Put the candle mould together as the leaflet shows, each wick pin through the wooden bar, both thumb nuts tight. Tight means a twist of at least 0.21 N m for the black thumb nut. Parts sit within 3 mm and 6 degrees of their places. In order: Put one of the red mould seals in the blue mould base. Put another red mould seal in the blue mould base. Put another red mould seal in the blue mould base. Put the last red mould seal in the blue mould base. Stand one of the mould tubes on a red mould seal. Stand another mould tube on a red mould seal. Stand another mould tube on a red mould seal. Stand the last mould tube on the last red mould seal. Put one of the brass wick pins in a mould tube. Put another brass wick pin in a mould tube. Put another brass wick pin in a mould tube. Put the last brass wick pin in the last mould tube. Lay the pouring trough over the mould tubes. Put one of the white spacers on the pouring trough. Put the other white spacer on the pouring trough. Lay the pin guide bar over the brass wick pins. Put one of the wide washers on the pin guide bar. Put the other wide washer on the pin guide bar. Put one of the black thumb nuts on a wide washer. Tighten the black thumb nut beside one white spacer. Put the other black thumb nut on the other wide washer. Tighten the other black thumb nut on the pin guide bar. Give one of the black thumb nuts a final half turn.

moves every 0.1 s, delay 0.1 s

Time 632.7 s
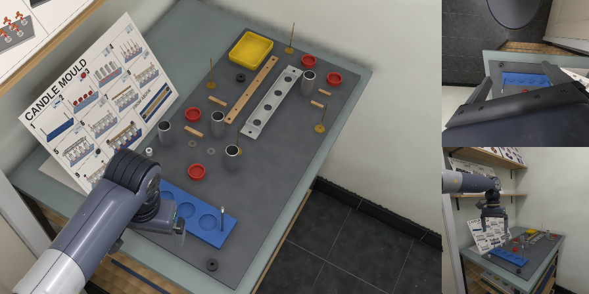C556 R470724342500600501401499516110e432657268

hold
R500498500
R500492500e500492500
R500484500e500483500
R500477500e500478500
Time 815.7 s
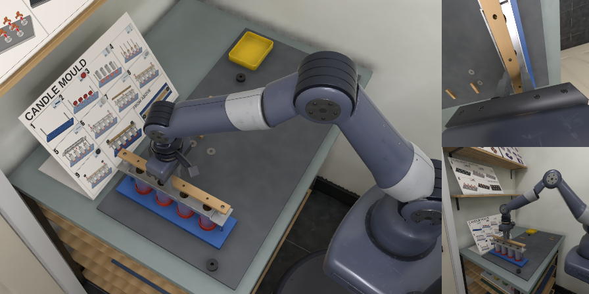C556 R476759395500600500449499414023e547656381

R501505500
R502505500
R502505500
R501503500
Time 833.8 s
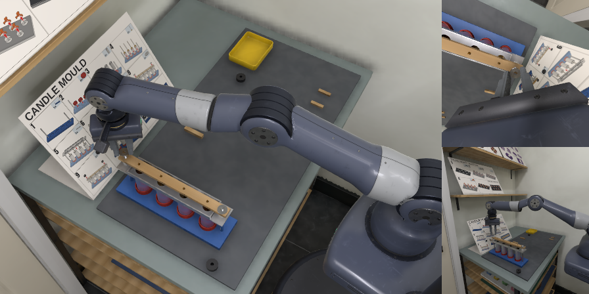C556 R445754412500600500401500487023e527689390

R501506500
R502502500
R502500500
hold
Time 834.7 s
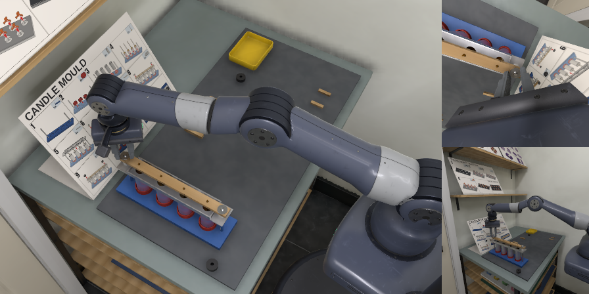C556 R445759412500600500401500487023e526690391

R502502500
hold
hold
R501500499500500500510
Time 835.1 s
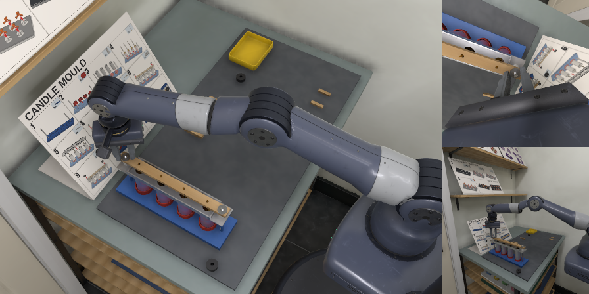C556 R445760412500600500401500487023e526690391

hold
hold
R502500501
hold
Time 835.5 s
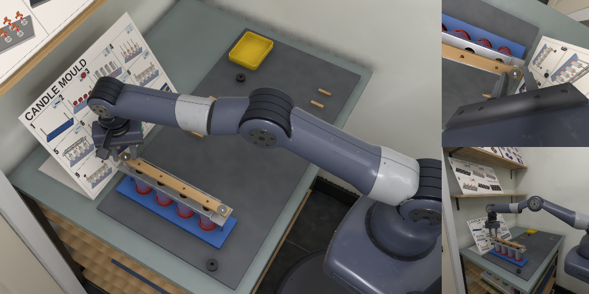C556 R445760412500600500401500487033e526690390

hold
R502495500
R502490500
R502481497
R503476492500498500511
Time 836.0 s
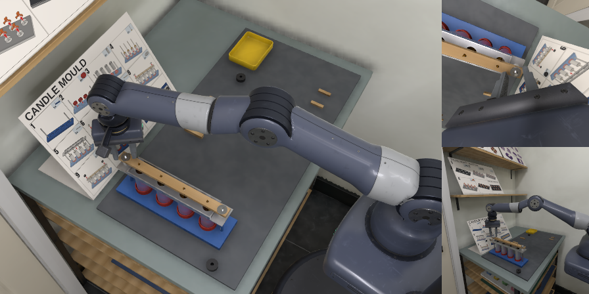C556 R446758412500600500401500487033e527689390

R509482477500493501500
R517494462500489500500
R522499454500488500500
R524502454500488500500
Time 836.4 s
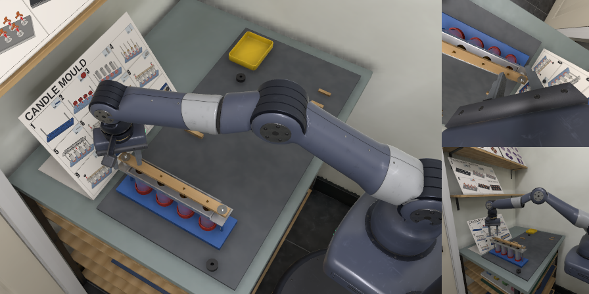C556 R450752400500600500403500476044e531678385

R528506457499489500500
R532510461499490500500
R535515466500491500500
R537518470500493500500
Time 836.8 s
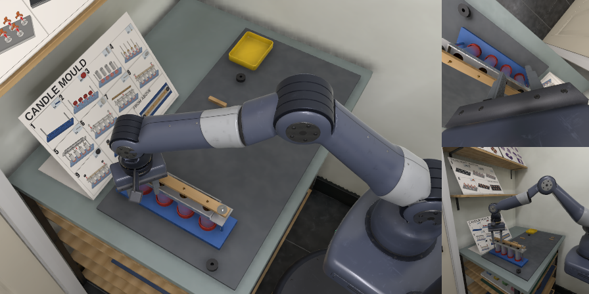C556 R463756382499600500408499461044e538664376

R539521472500493500500
R540521473499494500500
R540521473499494499500
R539521473500494499500
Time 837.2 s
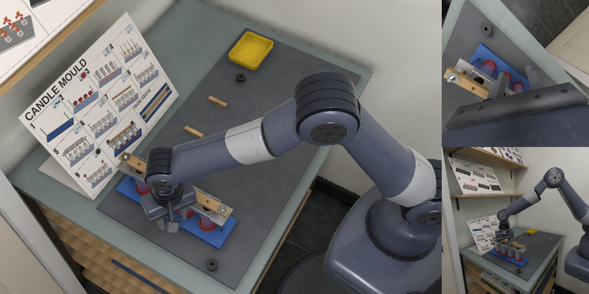C556 R479765370499600499412499452044e546656370

R539521473500494500500
R538521474500494500500
R535524477500494500500
R529526481500496500500
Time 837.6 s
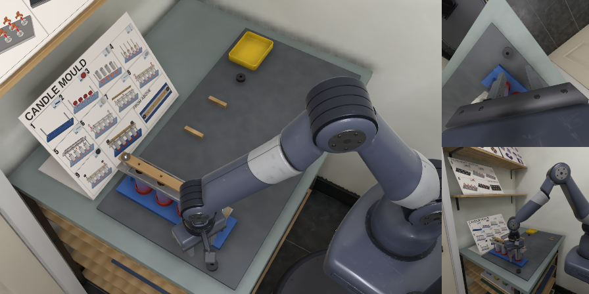C556 R496775358500600500417500444044e550652364

R517522489499498500500
R507517496
R502510500
hold
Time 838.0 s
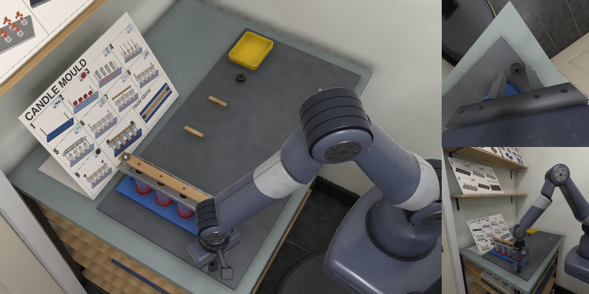C556 R502784354500600499419499442044e548655361

hold
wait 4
R500499501
hold
hold
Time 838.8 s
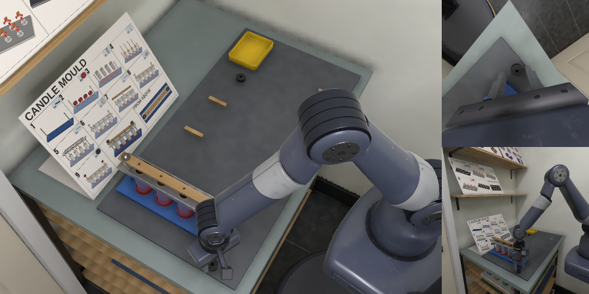C556 R502784355500600499419499442044e547655361

hold
R500505501
R498510502
R498512502
R499512501
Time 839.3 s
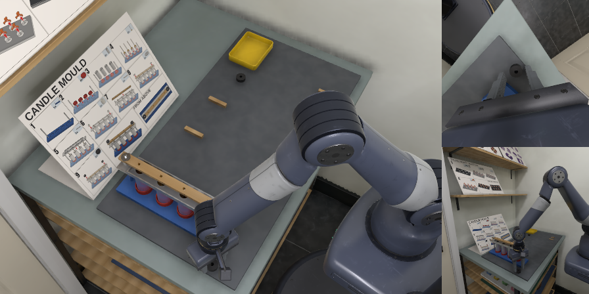C556 R501787355500600499419499442044e545657361

R500511500
R501508500
R501504501
hold
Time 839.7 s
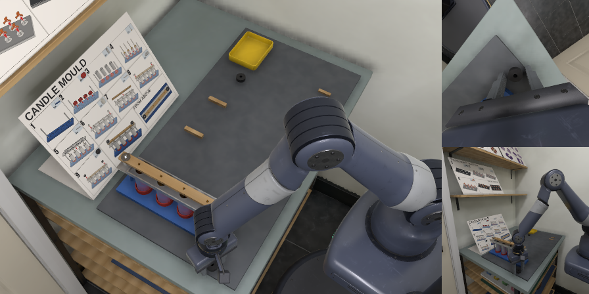C556 R501792355500600499419499442044e542660360

hold
R501499500500500500480
hold
hold
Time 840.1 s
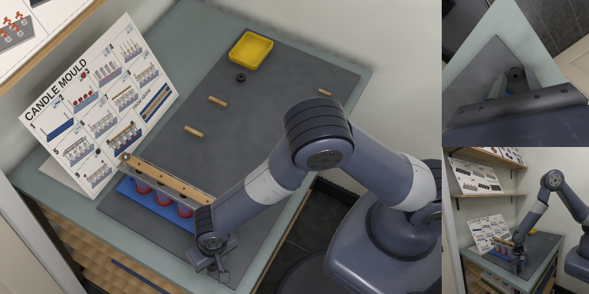C556 R501792355500600499419499442036e542660360

hold
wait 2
R501495500500500500492
R501489500
R502480501500499500500
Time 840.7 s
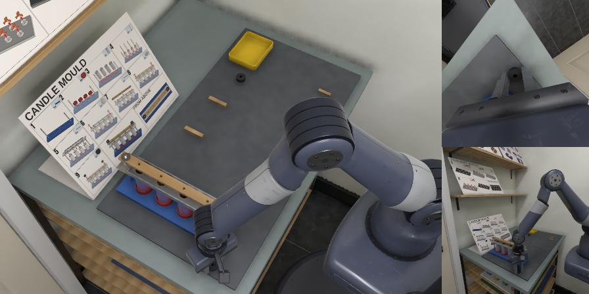C556 R501791355500600499419499442029e542660360

R502471503
R502462508500497500500
R503456512500496500500
R504452514500495500500
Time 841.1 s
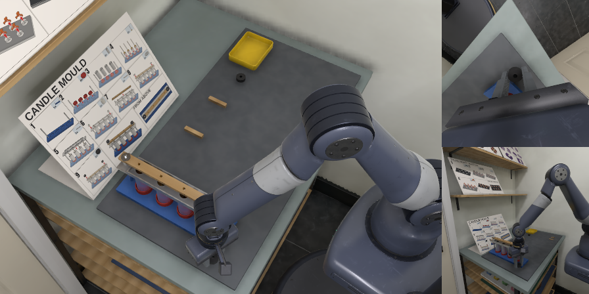C556 R501779357500600499420499440029e550653362

R505450515500495499500
R505451517500494499500
R506455521500493500500
R508472529501490500500
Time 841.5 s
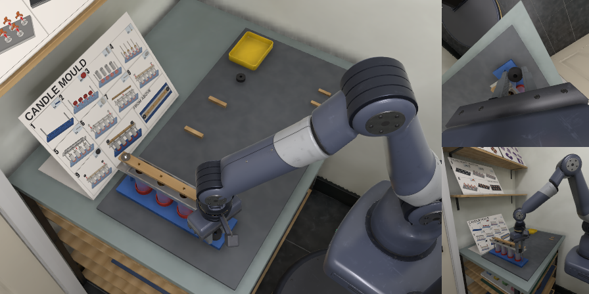C556 R503759363500600499425499434029e564642366

R510490535501488500500
R508502529500490500500
R505506518500493500500
R503505508
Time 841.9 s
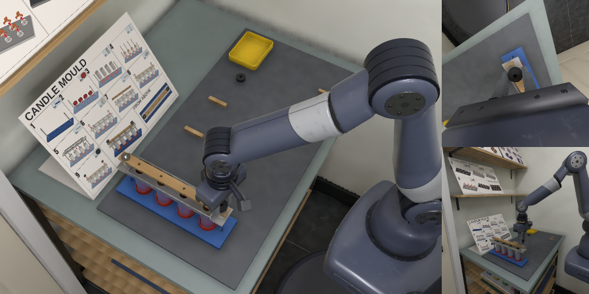C556 R506752375499600499436499423029e570639371

hold
hold
hold
R501502501
R501504501
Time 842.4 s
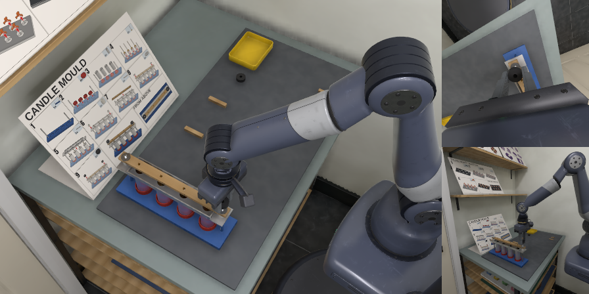C556 R506753377500600500439500421029e569639372

R501505501
R502505501
R502505501
R501505500
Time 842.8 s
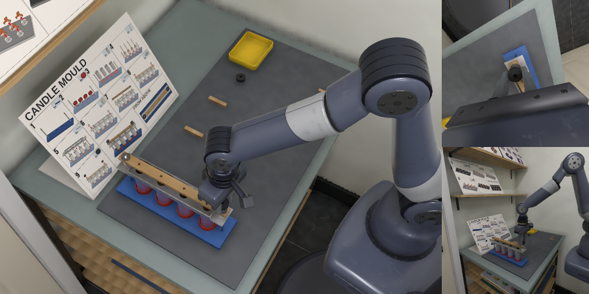C556 R506756377500600500438500421029e568640372

R501505500
R501505500
R502504501
R501499501
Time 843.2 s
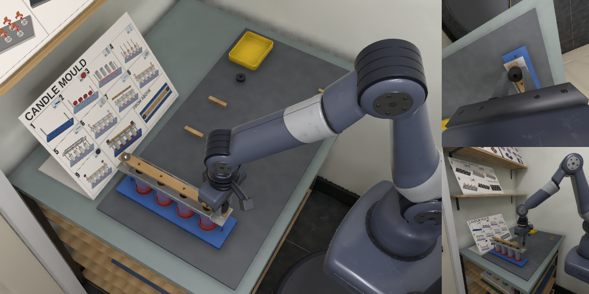C556 R506758377500600499438499421029e566641372

hold
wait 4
R501499501500503500490
R501499501500521500500
R501499501500540500500
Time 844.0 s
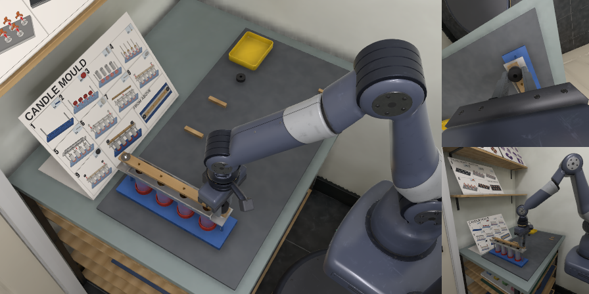C556 R506758377500600499437499422029e566641372

R501499501500548500500
R501499501500549500500
R501499501500550500500
R501499501500550500500
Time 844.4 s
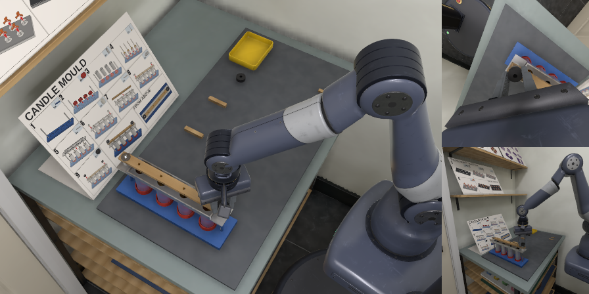C556 R506758377500600499403500477029e566641372

R501499501500551500500
R500499501500551500500
R500499501500550500500
R500499501500549500500
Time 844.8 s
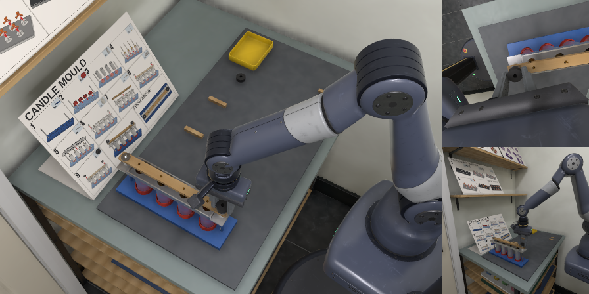C556 R507758377500600499413500550029e567641372

R500499501500550500500
R500499501500543500510
R500499502500506500508
R500499502500468500500
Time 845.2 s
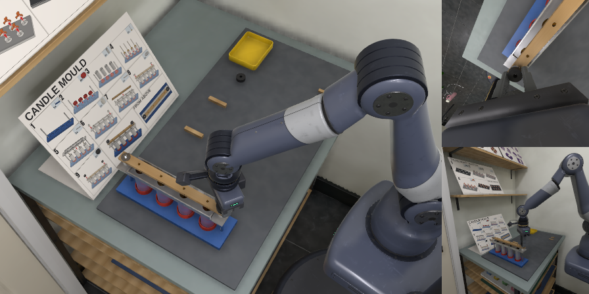C556 R507758377500600499467500594030e567641372

R501500500500450500500
R501500500500446500500
R501499500500446500500
R501499500500446500500
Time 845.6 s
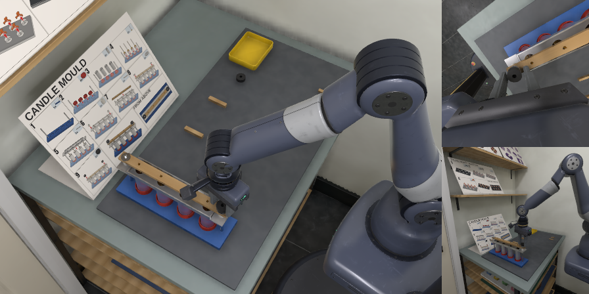C556 R506758377500600500418500558037e566641372

R501499500500446500500
R501500501500445500500
R501500501500445500500
R501499500500447500500
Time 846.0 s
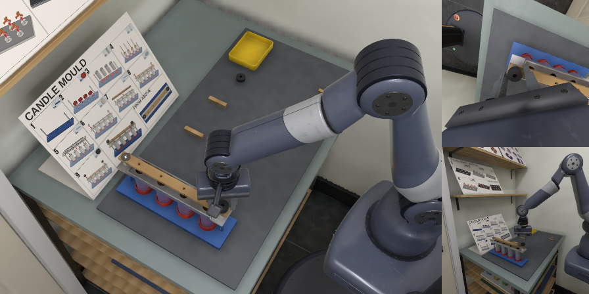C556 R506758377500600500402499480037e567641372

R501499500500446500500
R501499500500446500500
R501500501500446500500
R501500501500447500500
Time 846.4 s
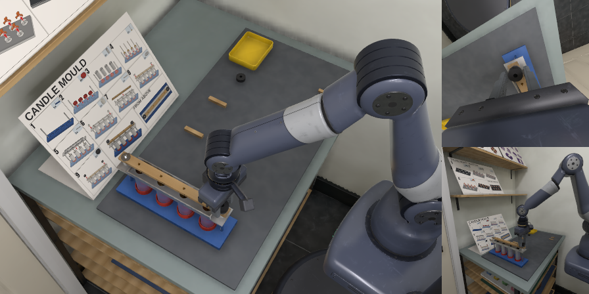C556 R506758377499600500446499416037e567641372

R501499501500447500500
R501499500500446500500
R501499500500445500500
R501500500500446500500
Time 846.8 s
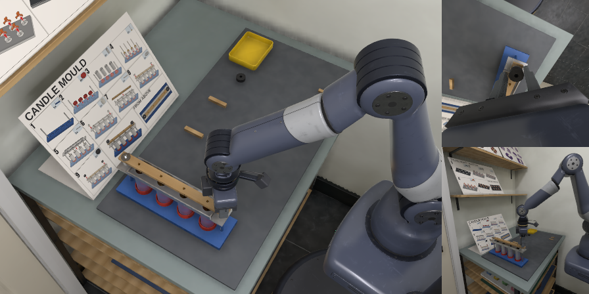C556 R506758377499600499523500403037e567641372

R501500501500447500500
R501499501500447500500
R502499500500446500500
R502499500500446500500
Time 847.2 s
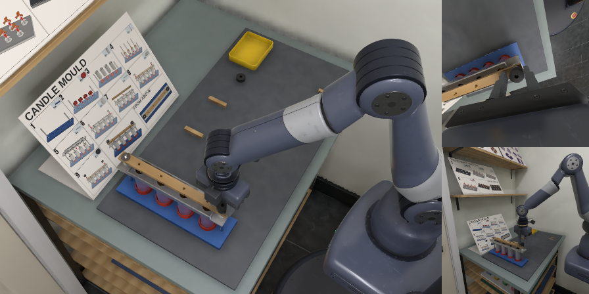C556 R506758377500600499586500450037e566641373

R501500500500446500500
R500500501500446500500
R501499501500446500500
R501499501500446500500
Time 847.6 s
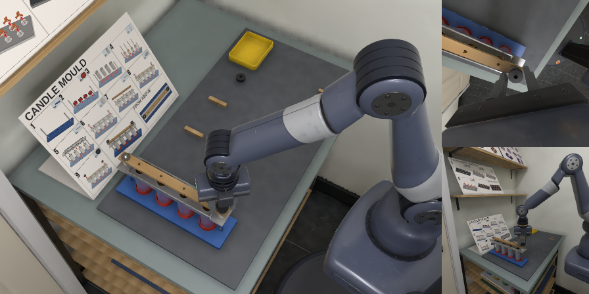C556 R506758377500600499596500528037e566641372

R501499500500447500500
R501500500500450500500
R501500500500468501500
hold
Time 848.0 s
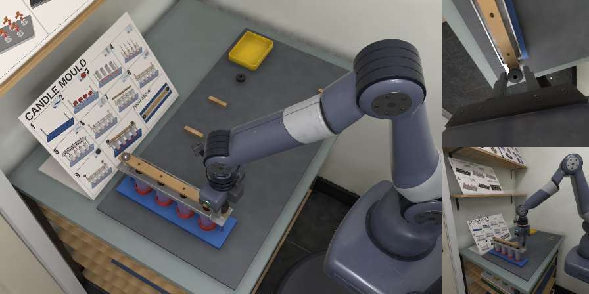C556 R506758377500600500548500588037e566641372

hold
R501499501
R501499501500504500484
R501499500499522500500
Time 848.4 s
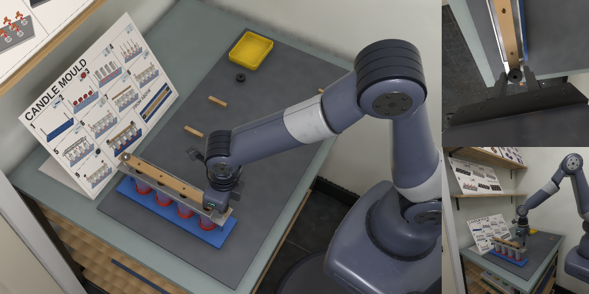C556 R506758377499600500539500592037e567641372

R501499500499542500500
R502499501500552500500
R501499501500554500500
R501499501500555500500
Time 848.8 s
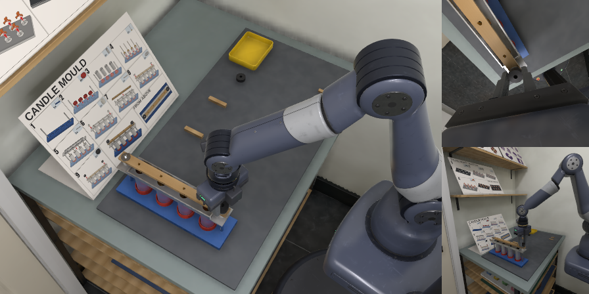C556 R506758377500600499580501560029e567641372

R501499501500554500490
R501499501500554501500
R500499501500554501500
R500499501500554500500
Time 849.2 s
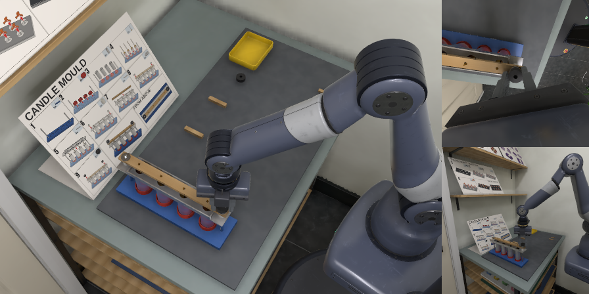C556 R506758377499600499599501483028e567641372

R500499501500555501500
R500499501500554501500
R500499501500554501500
R499499502500554501500
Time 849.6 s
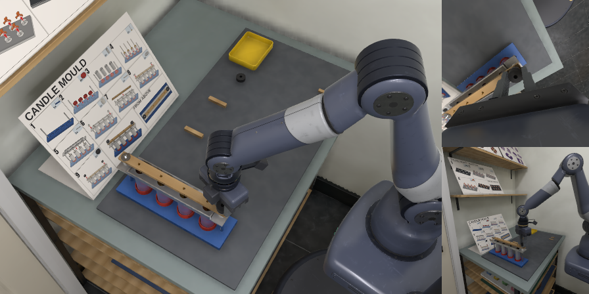C556 R507758377499600500557500418028e567641372

R499499502500555501500
R499499502501555501500
R499499502501554501500
R499499502501554501500
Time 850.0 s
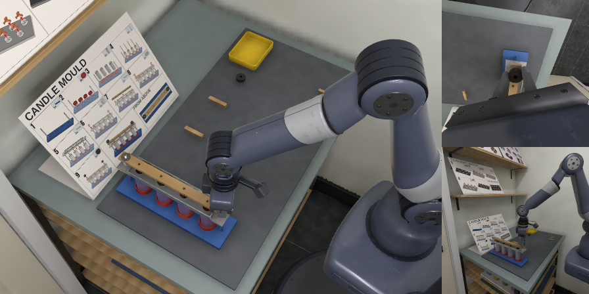C556 R507758377500600500479500402028e567641372

R499499503501554501500
R500499503501554501500
R500499503500554501500
R500499503500554500500
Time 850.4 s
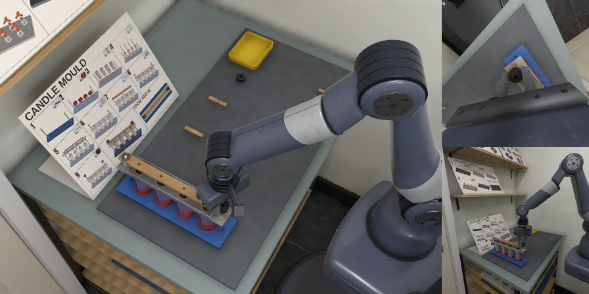C556 R507758377500600500415500447028e567641372

R500499503501554500500
R500498503501554500500
R501498503501555500500
R501498503501554501500
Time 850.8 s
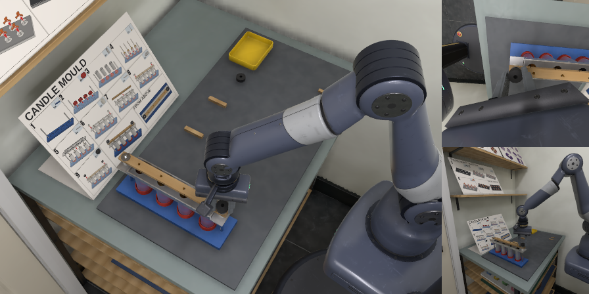C556 R506758377500600500403500525028e566641372

R501498503501553500500
R501498503501554500500
R501498503501546500510
R502498503501510500509
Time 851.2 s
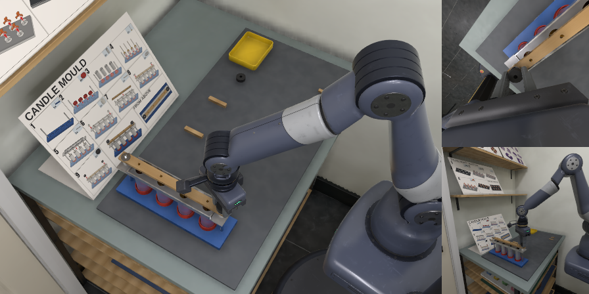C556 R506758377500600499451501587028e566641372

R502499502501470500500
R501500500500449500500
R501500500500445500500
R501499501500446500500
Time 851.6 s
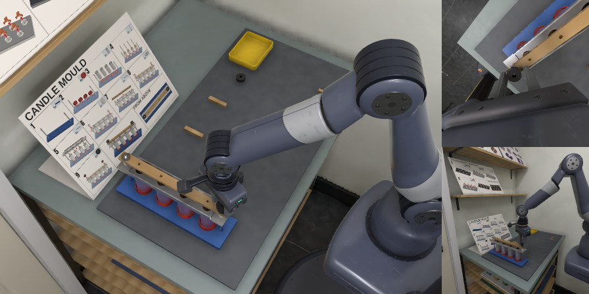C556 R506758377500600500424500565037e566641372

R501499500500446500500
R501499500500446500500
R501500500500447500500
R501500501500446500500
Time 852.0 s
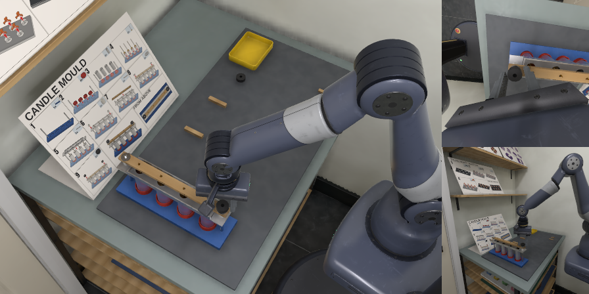C556 R506758377500600500400500501037e567641372

R501499501500446499500
R501499501500446499500
R501499500500446500500
R501500500500446500500
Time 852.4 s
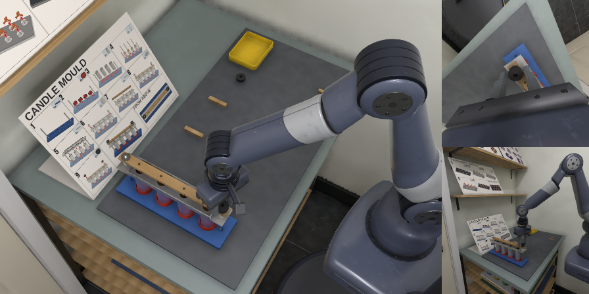C556 R506758377500600500430500428037e566641372

R501499500500446500500
R501499501500446500500
R501499501500446500500
R501500500500447500500
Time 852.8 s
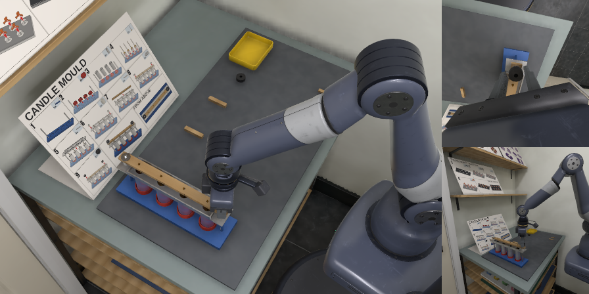C556 R506758377499600500504500400037e567641372

R501500500500447500500
R501499500500446500500
R501499501500446500500
R501499501500446500500
